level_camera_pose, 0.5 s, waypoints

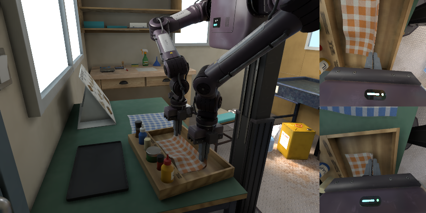R 77 409 785, 0 100 1, 92 0 38, 2. L 152 410 603, 0 100 0, 92 0 38, 2. Base. Camera 460, 0 35 94, 100 0 0
R519602446500600501592500538002 L538602401500600500592500538002 B500500500

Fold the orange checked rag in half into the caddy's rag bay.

R525608449500600500592500539015 L544608403499600500592500538015
